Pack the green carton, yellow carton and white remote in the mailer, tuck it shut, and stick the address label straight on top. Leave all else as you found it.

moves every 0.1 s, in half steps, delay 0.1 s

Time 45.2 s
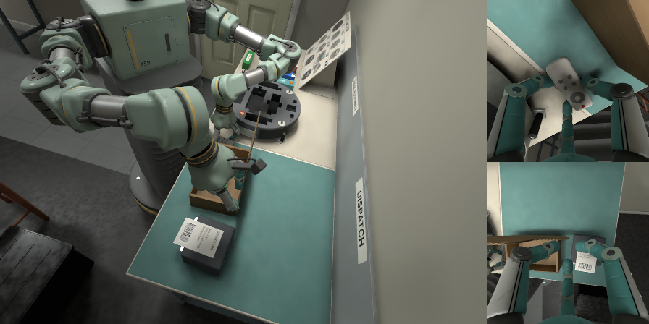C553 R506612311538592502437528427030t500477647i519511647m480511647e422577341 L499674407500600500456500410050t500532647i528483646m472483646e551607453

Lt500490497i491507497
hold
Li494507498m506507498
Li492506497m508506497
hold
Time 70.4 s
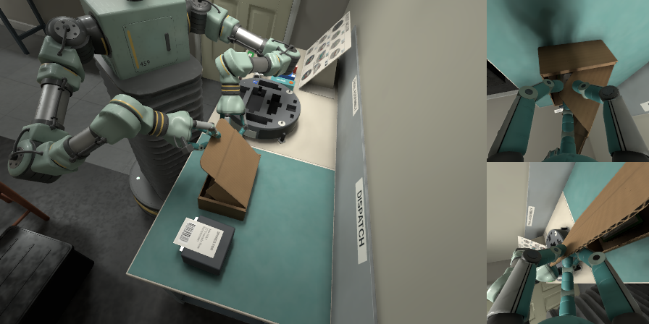C553 R493624362580551530444582512000t500489646i505504647m494503646e386629336 L507649383509583445597504523019t500517647i515491647m485492647e552614460

L494496504t500508500i507496500m493496500
L488496505t500517500i514492500m486491500
L480494507t500523500i520489500m480488500
L474490506t500526500i523487500m477486500
L473488510t500526500i524486500m476486500
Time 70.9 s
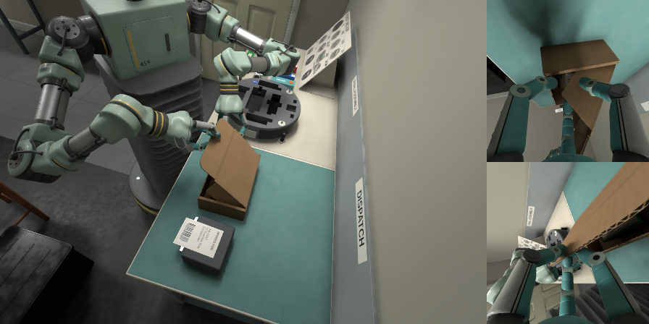C553 R493624362580551530444582512000t500489646i505504647m494503646e386629336 L505648383509583445597504523047t500533647i527484647m473484647e552613459

L477486519498502498500t500522500i521488500m479488500
L490486531496506496500
L507482548494510494500
L529476556494514494500
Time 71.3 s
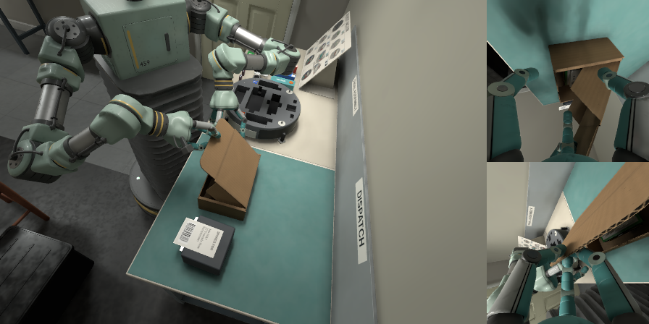C553 R493624362580551530444582512000t500489646i505504647m494503646e386629336 L501646386510583444598503522105t500561647i552470647m448470647e552612458

L545474553492516492500
L560474536493518490500
L573474516491518489500
L584474497491520489500
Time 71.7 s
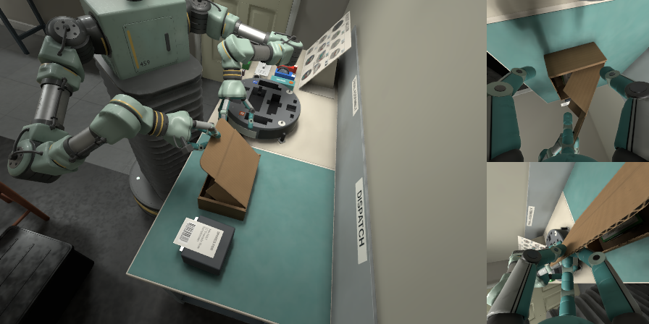C553 R493624362580551530444582512000t500489646i505504647m494503646e386629336 L508642395508580440599499512110t500563647i554469647m445469647e556610473

L589476481489520489500e508496579
L586480469489522487500
L581482459489522487500
L571486450487524485500
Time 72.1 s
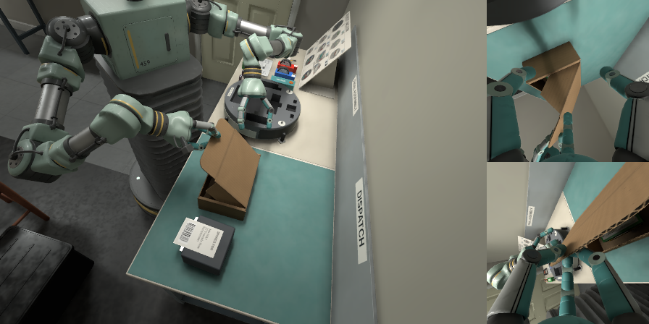C553 R493624362580551530444582512000t500489646i505504647m494503646e386629336 L524638392505575434600492499110t500563647i554469647m445469647e558610488

L559492443487524485500
L548498439487526485500
L536502436487526485500
L526504433487526485500
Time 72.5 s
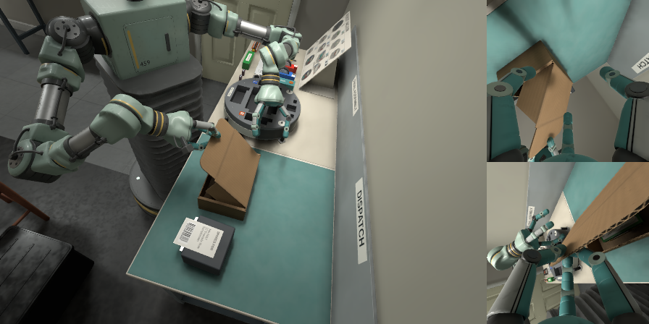C553 R493624362580551530443582512000t500489646i505504647m494503646e386629336 L536637382501570428597483484110t500563647i554469647m445469647e558611489

L518508431485526483500
L508512430485526483500
L498516432487524485500
L488518431487524485500e489518445
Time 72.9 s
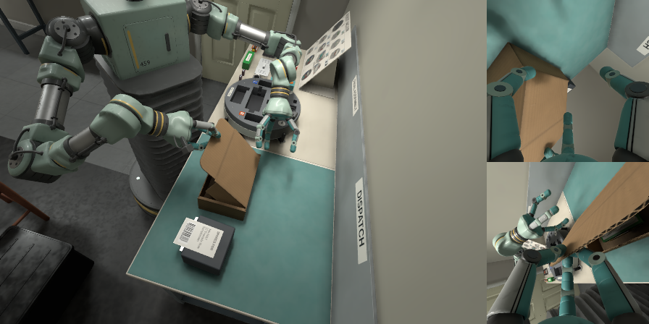C553 R493624362580551530443582512000t500489646i505504647m494503646e386629336 L540638369494563423591472470110t500563647i554469647m445469647e557615482

L480520431487524485500
L474522436487524485500
L471520444489522487500
L474518456491518489500
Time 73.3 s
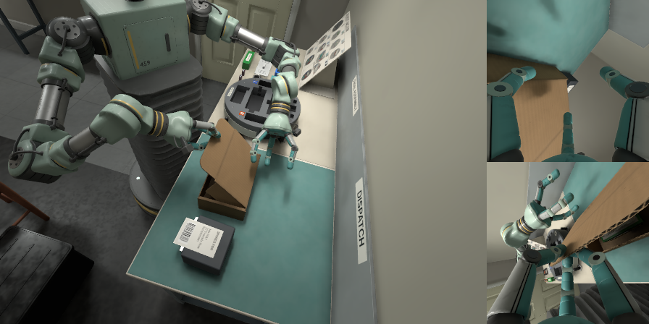C553 R493624362580551530443582512000t500489646i505504647m494503646e386629336 L537642355487558419582461459110t500563647i554469647m445469647e555618472

L478514465492512494500
L483508477494508496500
hold
L496498498
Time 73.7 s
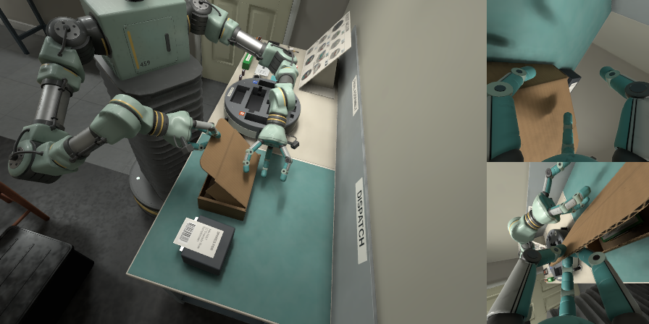C553 R493624362580551530444582512000t500489646i505504647m494503646e386629336 L533646348482555418576455454110t500563647i554469647m445469647e552622466

hold
hold
L490500501500502500500
L482502503500504500500
L474504503500506500500
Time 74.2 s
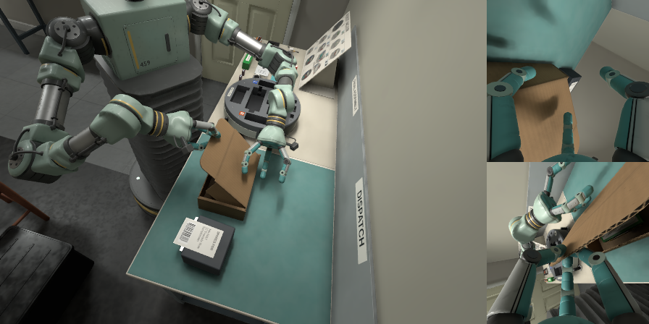C553 R493624362580551530444582512000t500489646i505504647m494503646e386629336 L532646347482554418575454453110t500563647i554469647m445469647e552622465

R498500502498500498500t500511494i485490489m514493491 L474504501
R488514505497500484500t500504498i495497497m505497497 L480502501500504500500
R478530507494500470500t500499500i501500500m499500500 L488500501
R471544510492502461500t500498500i502501500m498501500 L492498504500502498500
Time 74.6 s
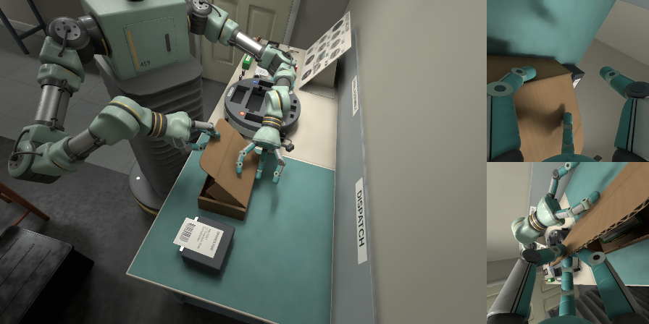C553 R492625362583547530448585511001t500488647i505504647m493503646e385631336 L528647347479554419574454451110t500563647i554469647m445469647e552623464

R475548509490502459500t500498500i503502500m497502500 L492496504
R484550507490502459500t500497500i503502500m497503500 L492498504500502496500
R490552505490502461500t500489499i513507499m489507500 L494498504
R494550506492502461500t500483498i517509499m485509500 L494498502
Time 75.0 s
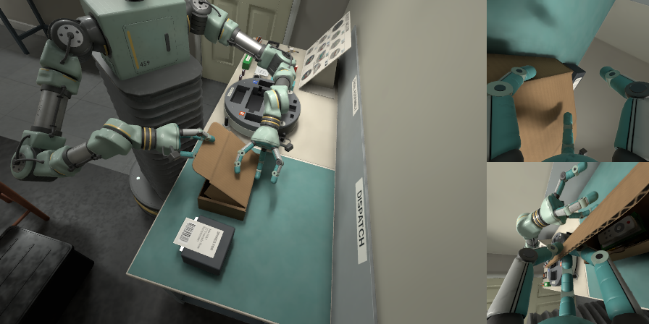C553 R488633363593526527471595506010t500482648i508506647m490505646e372646345 L527647348480555419573453450110t500563647i555470647m445469647e552623464

R498548504492502463500t500484498 Li499498499
R504542500494502472500t500490498m492505500 L496498502502500498500
R508538498495502482500i503502500
R512534499497502488500t500501499 L496498502500502498500
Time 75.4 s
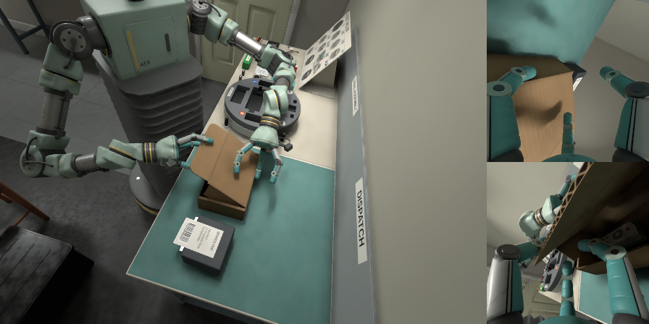C553 R489641363596508525491600502046t500461646i524514646m476513646e365657355 L526647348480556419572453449110t500563647i555470646m445469647e552622464

R514534501499502490500t500504499
R514532499t500506500 Li499497500
R514528501t500507500
R512520499500500502500t500508500
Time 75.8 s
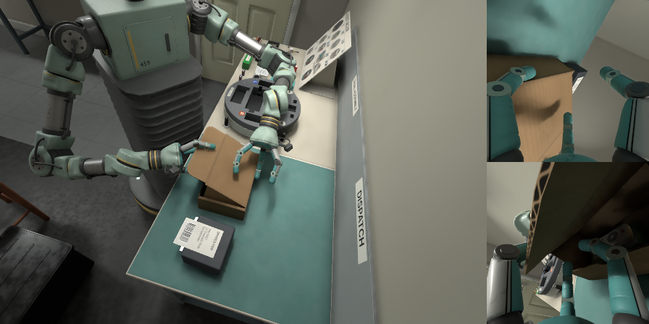C553 R491646363597503524497600501046t500462646i524514646m475514646e366662359 L526647348479556419571452449110t500563647i555469646m445469647e552622464

R512514499502500506500t500508500
R512508499502500508500t500508500
R514508499501500510500t500508500 L500496502
R512504503503504518500
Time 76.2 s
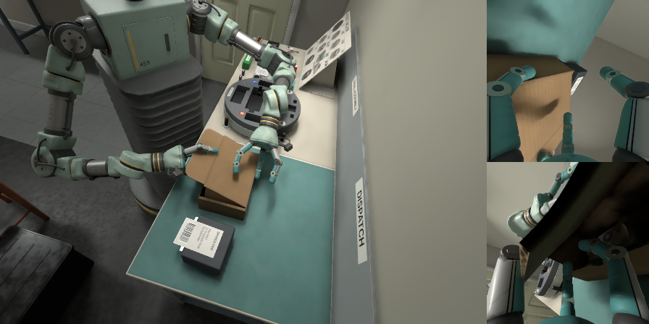C553 R493649362597506524494600501043t500468646i524514646m475514646e368663359 L526647348479555419571452449110t500563647i556469646m445469647e552622464

R506500504506506528500t500505500 L500498502500500500500i497497501
R502496504508510535500 L500498502500500498500
R500496504508510537500 L498498502
R496496504506512540500t500502499 L496498502502502496500i498498500
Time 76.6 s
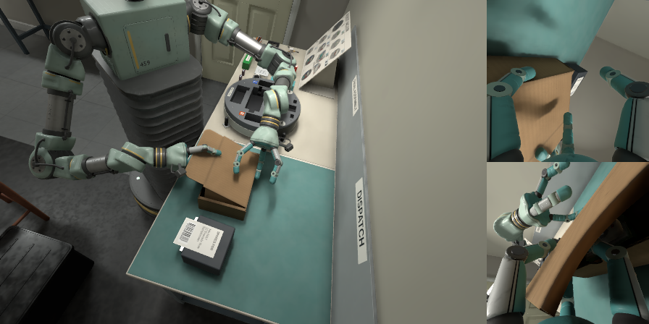C553 R494649362596521520477597506041t500471647i524514646m475514646e370659355 L527647348480556420570451448110t500563647i554468647m445469647e552622464

R492496504506510542500 L494498502502504494500
R490494503505510544500t500502499 L492498500502506492500
R490496505505510544500t500502499 L492498500503506490500i499499500
R490498505506506542500 L490500501505506488500
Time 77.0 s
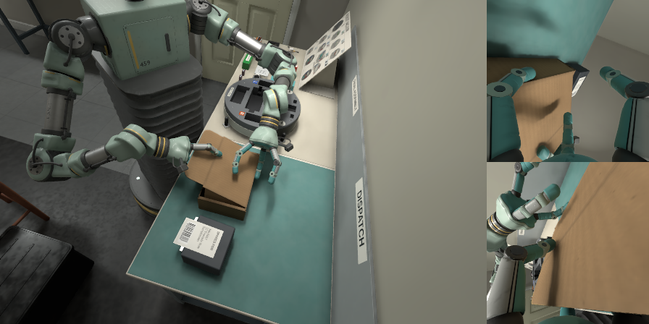C553 R493649363588544515454588512041t500470647i524514646m475514646e376653349 L526647347480558421567449446110t500563647i554468647m445469647e552621463

R488502505508502539500t500502499 L490500501505508484500i500499500
R488506503506500528500 L488500499505508482500
R486508503505500520500 L486502499507510480500
R486510505503500514500 L486502499507508478500i501500500
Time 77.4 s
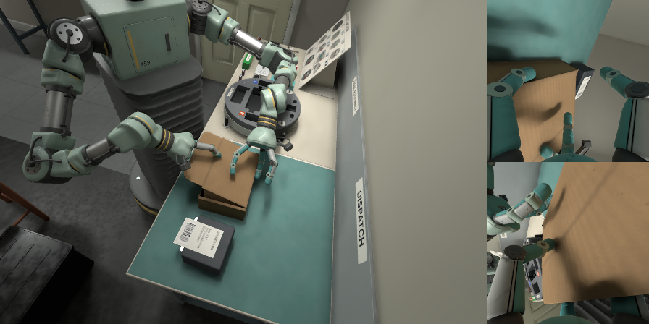C553 R491651363577562516436575516042t500469647i524514646m475514646e382644342 L524648347482562424559445441110t500563647i553467647m445469647e552618461

R486512505503500512500 L486504499509508476500
R488512503501500510500 L486504499511508477500i501501500
R488512503501500510500t500506498i495497498m505497498 L488504499511508479500
Rt500507498i493496498m507497498 L492502500507504486500
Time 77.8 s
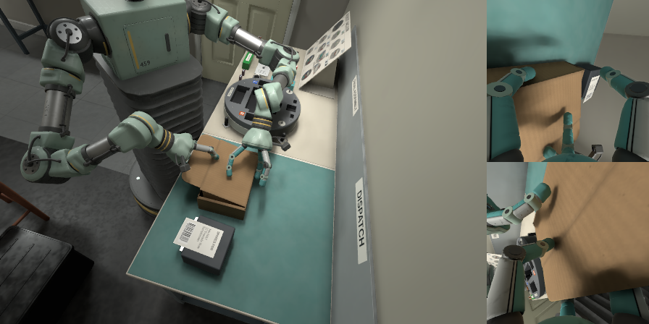C553 R488653364572567517431570517043t500468647i524514646m476514646e383642341 L522649347487569429547441435110t500563647i554468647m445469647e551614457

hold
L498498502
hold
hold
R496484504500498494500
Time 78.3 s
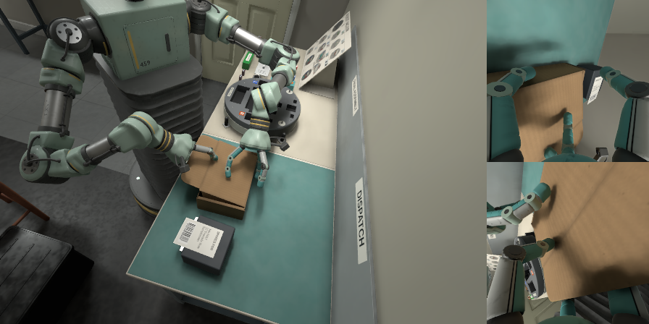C553 R488654364571568517430569518033t500468647i518511644m482511644e383641341 L522650347489571430544440433110t500563647i554468647m445469647e551612455

R492470504501496488500
R484462505499492478500t500507499i499499500m501499500
R476464507498488470500t500505499i498498499
R467474508498488464500t500504499i497498499m503498499
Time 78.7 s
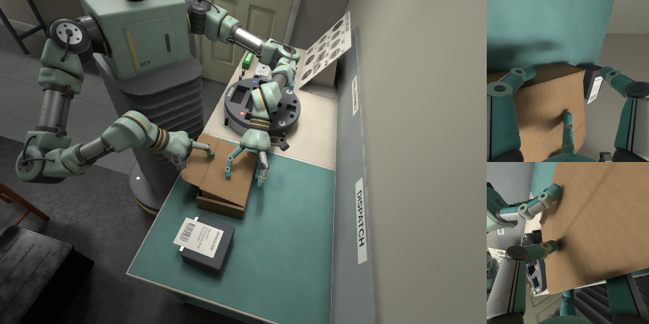C553 R486649364576562520435575516027t500475645i517510644m482510644e380642341 L522650347489571430544440433110t500563647i554468647m445469647e551612455

R466480506498488464500t500505499i495497499m505497499
R468484506500490468500t500505499i495497498m506497498
R474484506500490472500t500497501i503502502m497502502
R482486505499492478500t500502500i498499500m502498500
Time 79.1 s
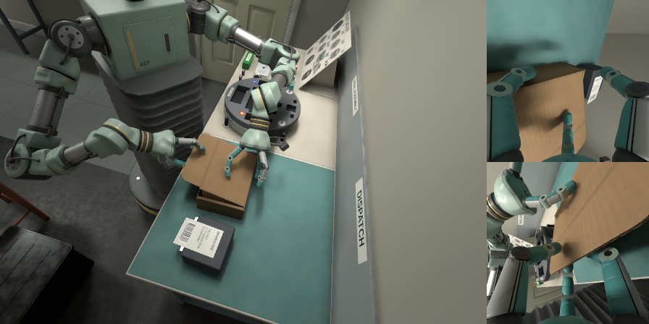C553 R480645365586544525452587511016t500480644i512507643m487508643e367647346 L522650347489571430544440433110t500563647i554468647m445469647e551612455

R486488503499494484500t500497502i507504503m493504503
R492492504501498490500
hold
R500498504
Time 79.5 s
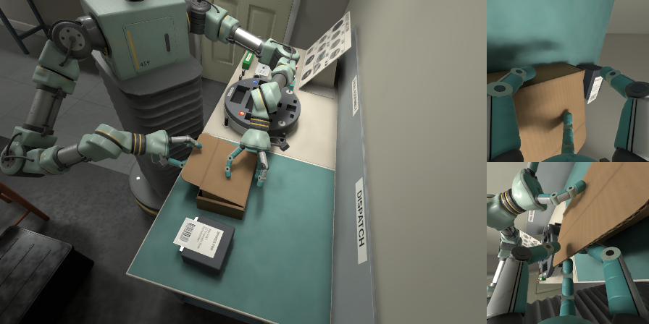C553 R478644365589536528460591509027t500477646i518511646m482511646e361649350 L522650347489571430544440433110t500563647i554468647m445469647e551612455

hold
R500500502i501500501
R498504504
R498506504t500504500i497498500m503498500
Ri495498500
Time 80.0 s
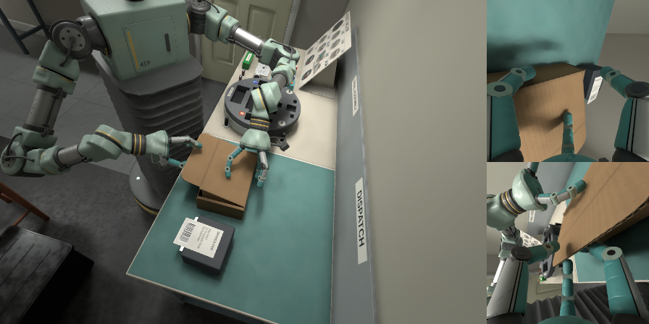C553 R478644366589536528460591509030t500477646i520511647m480512646e360649350 L522650347489571430544440433110t500563647i554468647m445469647e551612455

Rt500504500i495498500m504498500
Rt500504500i496498500m504498500
Rt500504500i496497500m504498500
Rt500504500i496497500m504498500
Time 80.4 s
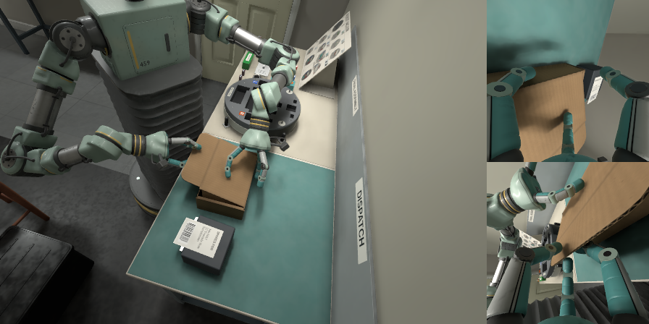C553 R478645366589536528460591509020t500482646i515509647m484509646e360650350 L522650347489571430544440433110t500563647i554468647m445469647e551612455

Rt500504500i496497500m504498500
Rt500504500i495497500m504498500
Rt500504500i495497500m504497500
Rt500499500i495497500m504497500 Lm501500500
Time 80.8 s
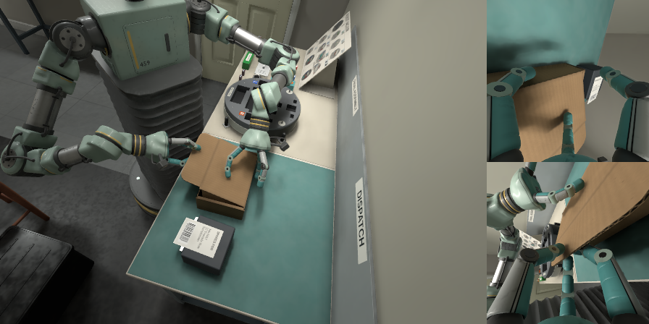C553 R478645366589536528460591509010t500487646i511506647m488507646e360650350 L522650347489571430544440433110t500563647i554468647m445469647e551612455

Ri495497500m504497500
Ri499499499m505497500
Rm505497500
Rt500503499i494497497m504498497 Lm500499500
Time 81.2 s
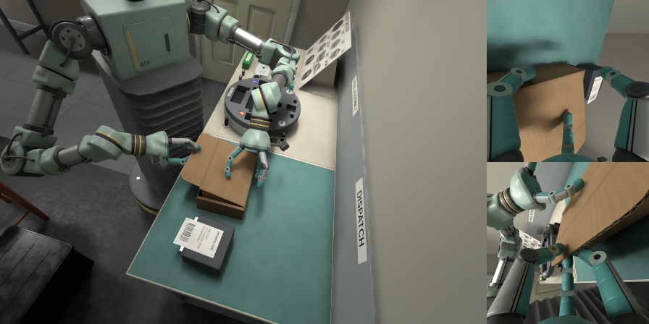C553 R478645366589536528460591509005t500486647i507503648m492504647e360650350 L522650347489571430544440433110t500563647i554468647m446469647e551612455

Rt500509496i486493492m511494492
Rt500514493i480489487m517490487
Rt500514492i480489486m518490487
hold
Rt500513493
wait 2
R502482500500502504500 L502496504498498506500
R508466500502502508500 L504492504493496512500
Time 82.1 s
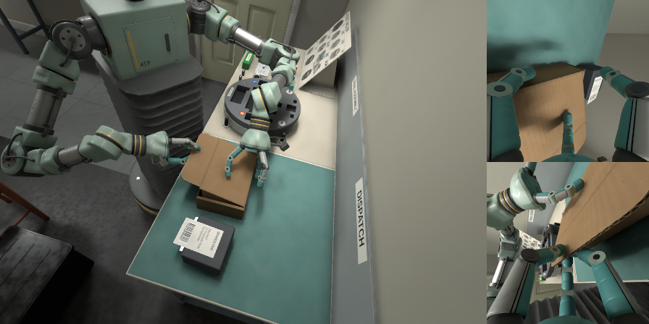C553 R478645366589536528460591509000t500488645i505502646m494503646e360650350 L522650347489571430544440433110t500563647i554468647m445469647e551612455

R516450499501500510500 L508490506489492519500
R522446497503500512500 L512488507487490525500
R526442496503500512500 L514488507488486529500
R530442496503500514500 L518488507488484531500
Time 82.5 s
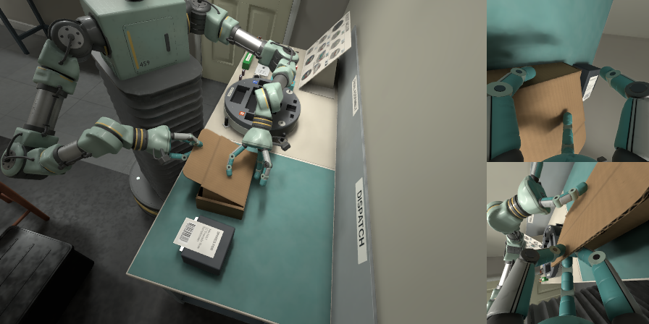C553 R480638365587540528455589511000t500488645i504502646m494502646e366645345 L523649347485566426553442438110t500563647i554468647m446468647e551616458

R532444496501500514500 L518490507490484529500m500501500
R532448494501500514500 L516492505490484527500
R530456494501500510500 L512494505493486522500
R526466496502500508500 L510496505495490516500
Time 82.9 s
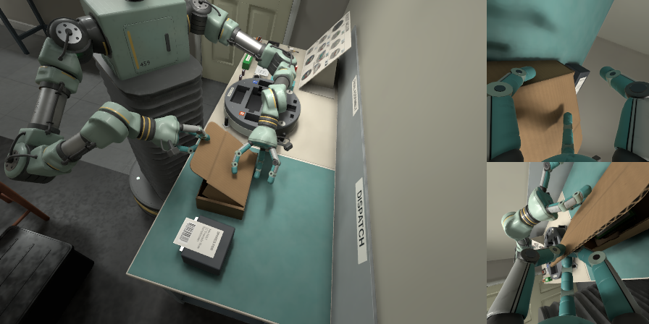C553 R486629364583548528447584512000t500488646i504502646m494502646e378637339 L526647348481557420569450447110t500563647i554468647m445469647e552621463

R516478499 L506496504498494508500
L502496502
hold
hold
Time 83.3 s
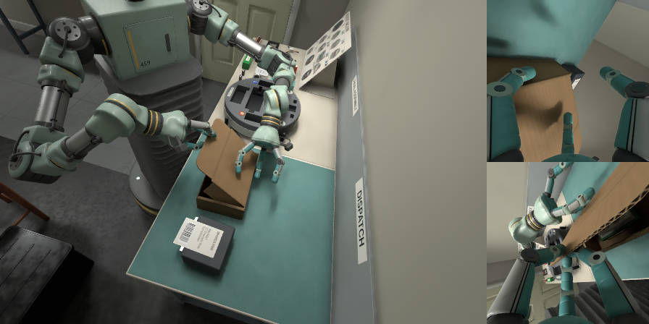C553 R490625363581551529444582513000t500488646i504502646m493502646e383632337 L528647348481554418575454452110t500563647i554468647m445469647e551624465

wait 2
L496498502
R498500502500500496500 L494498504
R490512503497500484500 L492498504
R482526505494500472500 L492498504
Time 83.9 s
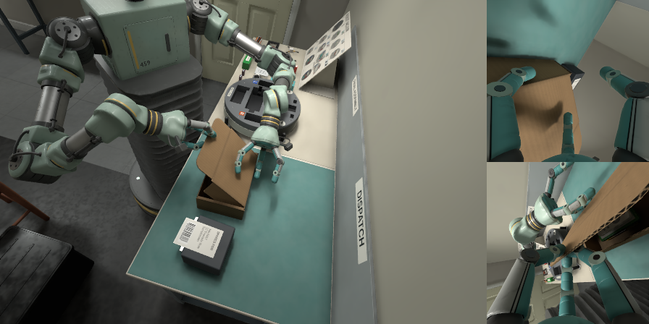C553 R490624363581550529445582513000t500488646i504502646m493502646e383632337 L527647348481554418575454452110t500563647i554468647m445469647e551624465

R478538507492500461500 L492498504
R482542507490500457500 L492498502500502498500
R490542505490500459500 L494498502
R498542504490500461500 L494498502500502498500
